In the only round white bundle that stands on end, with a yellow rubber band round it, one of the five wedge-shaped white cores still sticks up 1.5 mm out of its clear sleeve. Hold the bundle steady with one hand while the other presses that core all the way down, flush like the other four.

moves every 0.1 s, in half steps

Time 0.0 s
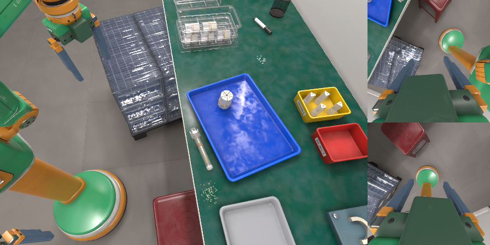C562 R428621238499600501441500419080e383570214 L444600341500600499441500419080e420555299

R496500499 L496500499
R496504499 L496504499
R498516499e502516501 L498514499e502516501
R498530499e501532503 L498530499e501532503
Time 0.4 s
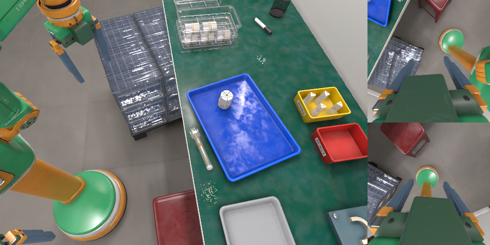C562 R428623238499600501441500419080e383571214 L444603341500600499441500419080e420556299

R497544501e500544500 L497544501e500544500
R497554501e501548496 L496552501e501546496
R496552499e501546496 L496550499e503544497
R496542499e501542498 L498542499e501542498
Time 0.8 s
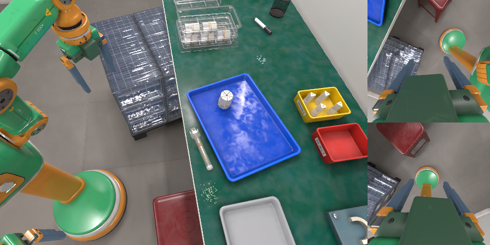C562 R428634238499600501441500419080e383581213 L444614341500600499441500419080e421565298

R496536499e500540500 L498538499e500540500
R498536499e501540503 L496536499e500540500
R498538499e501540503 L496538499e502542501
R496542499e500542500 L497542501e502542501
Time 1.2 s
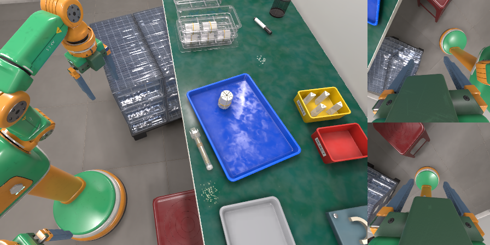C562 R428642238499600501441500419080e383590214 L444622341500600499441500419080e420574298

R496542501e500542500 L497540501e502542501
R497534501e501540504 L496532499e499540502
R498518499e500530506 L496518499e499532504
hold
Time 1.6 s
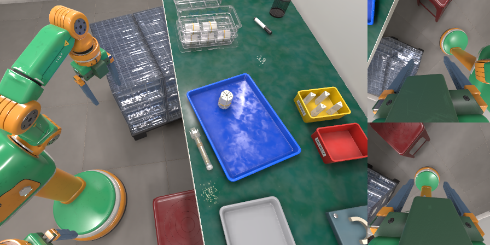C562 R428648238499600501441500419080e383598214 L444628341500600500441500419080e420582299

hold
hold
hold
hold
L516508503498496493500
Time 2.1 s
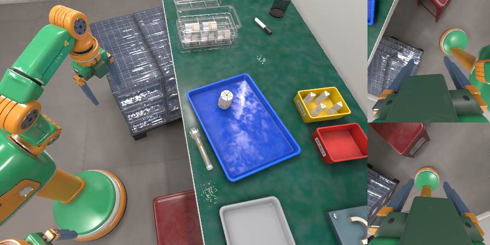C562 R428648238499600501441500419080e383598214 L444628341500600499441500419080e420583299

L536518506498490487500
L556526509496484480500
L570530511496480473500
L578534514497478472500
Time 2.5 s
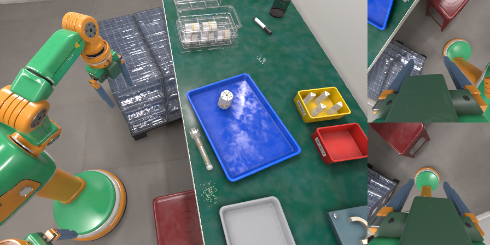C562 R428648238499600501441500419080e383598214 L455633343514599497450505413080e424584300

L581534515498478470500
L583532516496476467500e518508508
L583532516496476467500e518508510
L583532516496478469500
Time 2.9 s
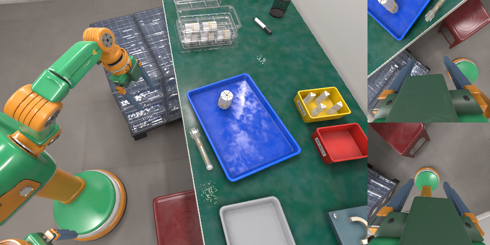C562 R428648238499600501441500419080e383598214 L471639346532595498465510407080e429586302

L583532518496478469500
L583532518496476467500
L582530520496476467500
L582530520496478469500
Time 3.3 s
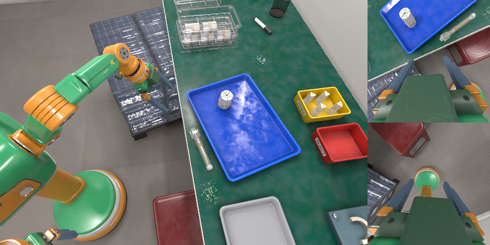C562 R428648238499600501441500419080e383598214 L492648350554584502486512402080e435590305

L582530520496478469500
L581530521498476468500
L581530521498476468500
L580530521496478467500
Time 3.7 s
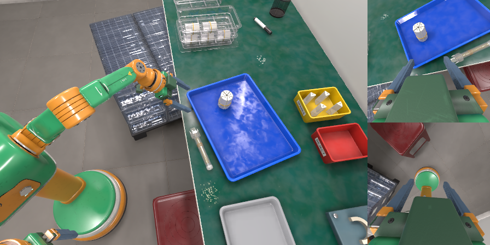C562 R428648238499600501441500419080e383598214 L510655354570571511505510401080e441595308

L580530521496478469500
L574530523495478471500
L567528521496480473500
L551520517497484478500
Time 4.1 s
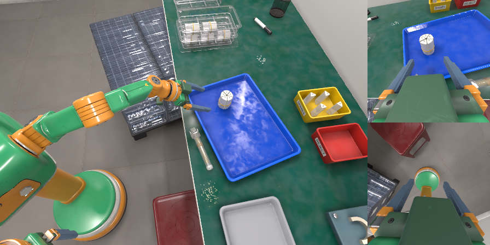C562 R428648238499600501441500419080e383598214 L527662359580556520522503403080e448605313

L536514512499488483500
L517506506499494489500
hold
L498496499
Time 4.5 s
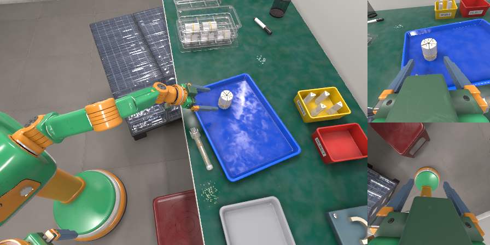C562 R428648238499600501441500419080e383598214 L532664361583550524528500404080e451610313

hold
L503498499
L518502502501500498500
L536502506501500496495
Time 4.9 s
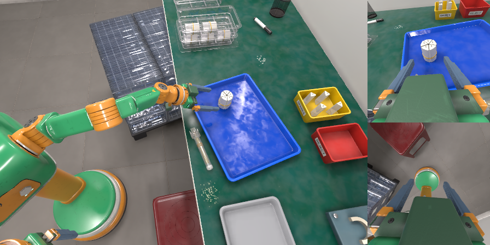C562 R428648238499600501441500419080e383598214 L534664361583550524528500404080e452612314

L542502506501498496500
L540500507501498496500
L535500508501500496495
L530498510e504540527
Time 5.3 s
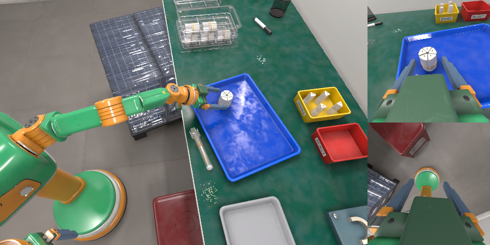C562 R428648238499600501441500419080e383598214 L543665363584548525528500404070e453618320

L525496508501500498494e505544516
L519498506
L516498503
L509498503
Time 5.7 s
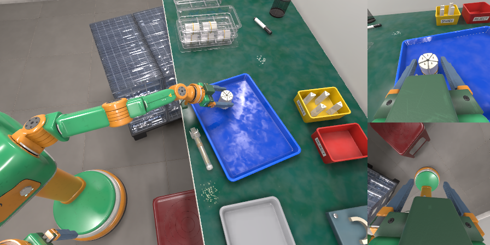C562 R428648238499600501441500419080e383598214 L548665364584548525529500404064e454627324

hold
L498498499501500498500
L496498499501500498497
L494498498
